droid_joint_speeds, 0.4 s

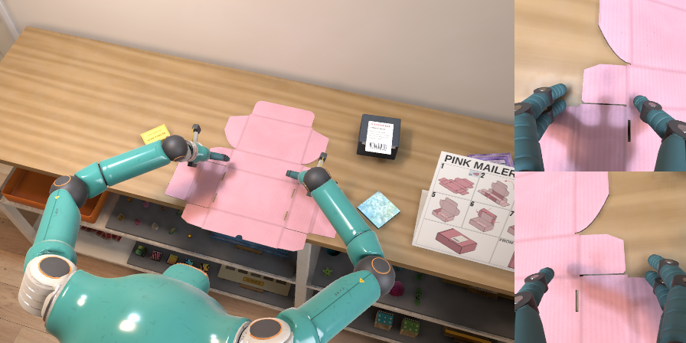R joints 67 49 -57 83 56 -58 141, 639 -189 34, 49 16 -86, 1 -98 -17, 118, tips 0 -69 146, 12 67 147, -12 66 147. L joints 67 42 -55 82 49 -62 146, 642 133 33, 51 -16 -84, 0 -98 19, 86, tips 0 52 146, 12 -50 147, -12 -52 147. Torso joints 468. Base. Camera -222 -340 1459, 50 19 -84, 29 -96 -4

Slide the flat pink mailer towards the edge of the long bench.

[-0.19, 0.22, 0.04, 0.56, -0.13, -0.15, 0.31, 0.06, 0.000, 0.000, 0.000, 0.000, 0.000, 0.000, 0.000, 0.002, -0.003, -0.19, 0.17, 0.04, 0.54, -0.11, -0.18, 0.26, 0.31, 0.000, 0.000, 0.000, 0.000, 0.000, 0.000, 0.000, 0.005, -0.002, 0.001, 0.000, 0.000, 0.000]
